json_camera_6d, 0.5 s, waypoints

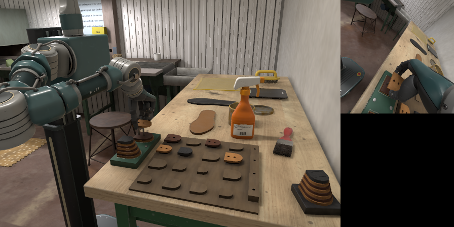R -105 28 880, 3 94 34, 31 -34 89, 49, tips 15 14 125, 24 78 125, 7 78 125, -10 43 56, -22 42 51. Camera 1314, -3 -94 -35
{"arm": {"position": [-0.105, 0.028, 0.880], "rotation": [-0.950, -0.078, 0.304, 0.312, -0.335, 0.889], "gripper": 0.049, "thumb": [0.015, 0.014, 0.125], "index": [0.024, 0.078, 0.125], "middle": [0.007, 0.078, 0.125], "ring": [-0.010, 0.043, 0.056], "little": [-0.022, 0.042, 0.051]}}

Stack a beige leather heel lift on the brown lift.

{"arm": {"position": [-0.105, 0.041, 0.884], "rotation": [-0.947, -0.082, 0.311, 0.320, -0.336, 0.886], "gripper": 0.035, "thumb": [0.017, 0.026, 0.123], "index": [0.023, 0.072, 0.125], "middle": [0.007, 0.072, 0.124], "ring": [-0.010, 0.043, 0.056], "little": [-0.021, 0.041, 0.051]}}
